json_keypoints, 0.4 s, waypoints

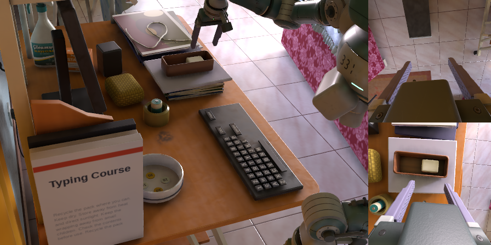R 236 -546 187, 0 -35 -94, -100 0 0, 64. L 397 295 121, 0 0 -100, 0 -100 0, 80. Camera 775 641 870, -30 -73 -61, -94 34 5
{"right": {"points": [235.4, -504.0, 299.5, 277.9, -545.7, 187.2, 194.0, -545.8, 186.8]}, "left": {"points": [397.2, 295.1, 241.3, 397.1, 245.1, 121.3, 397.1, 345.1, 121.3]}}

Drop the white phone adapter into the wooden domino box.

{"right": {"points": [235.7, -494.9, 304.7, 278.0, -535.7, 191.9, 194.1, -535.6, 191.7]}, "left": {"points": [397.2, 295.2, 241.1, 397.2, 245.1, 121.1, 397.2, 345.1, 121.1]}}
